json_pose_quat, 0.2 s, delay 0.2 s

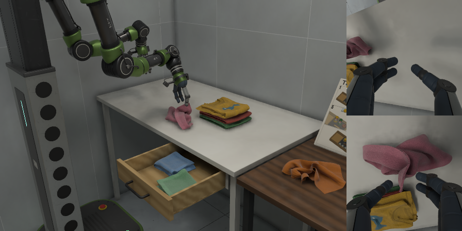R 517 -180 884, 14 0 -99, 20 98 2, 43, tips 0 -31 146, 12 30 146, -12 30 147. L 549 172 968, 0 -26 -96, 31 92 -25, 25, tips 0 22 146, 12 -20 147, -12 -21 147. Base. Camera -500 -1423 1479, 56 73 -38, 78 -62 -5
{"right": {"position": [0.517, -0.180, 0.884], "rotation": [0.068, 0.100, 0.993, 0.004], "gripper": 0.043, "thumb": [0.000, -0.031, 0.146], "index": [0.012, 0.030, 0.146], "middle": [-0.012, 0.030, 0.147]}, "left": {"position": [0.549, 0.172, 0.968], "rotation": [0.019, 0.156, 0.979, -0.131], "gripper": 0.025, "thumb": [0.000, 0.022, 0.146], "index": [0.012, -0.020, 0.147], "middle": [-0.012, -0.021, 0.147]}, "base": [0.000, 0.000, 0.000]}

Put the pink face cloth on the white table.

{"right": {"position": [0.523, -0.184, 0.855], "rotation": [0.069, 0.100, 0.993, 0.005], "gripper": 0.044, "middle": [-0.012, 0.029, 0.147]}, "left": {"position": [0.548, 0.172, 0.968], "thumb": [0.000, 0.021, 0.146], "middle": [-0.012, -0.020, 0.147]}}
